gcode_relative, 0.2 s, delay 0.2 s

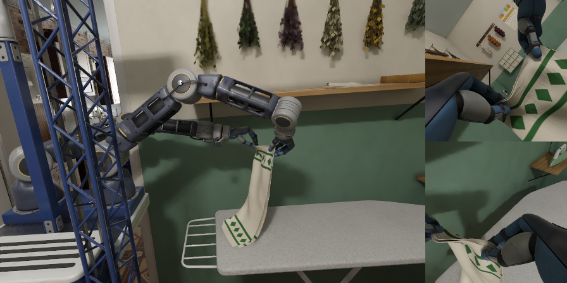R 261 -724 1223, 56 48 -67, 35 -87 -34, 0, tips 12 30 105, 16 42 105, 4 42 107, -10 38 103. L 364 -674 1218, -4 -67 -75, 5 74 -67, 0, tips 13 -32 105, 17 -44 106, 3 -40 105, -10 -38 102. Camera -562 -507 1470, 97 1 -24, -1 -100 -7

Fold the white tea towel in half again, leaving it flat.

T1 G91 G1 X0.1 Y0.1 Z-21.1 A-6.1 B-0.3 C2.2 S0.0
T2 G91 G1 X0.2 Y-0.8 Z-20.4 A0.3 B0.0 C-0.3 S0.0
